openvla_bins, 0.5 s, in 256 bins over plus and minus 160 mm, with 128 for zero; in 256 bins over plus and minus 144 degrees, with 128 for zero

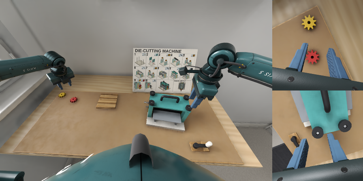R 250 47 445, 0 71 70, 22 -69 70, 40. L -437 -30 628, -32 53 79, 66 -48 59, 40. Base. Camera 540, 0 -71 -71

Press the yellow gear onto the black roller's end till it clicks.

128 128 128 128 128 128 93 70 150 162 132 122 124 92 128 128 128
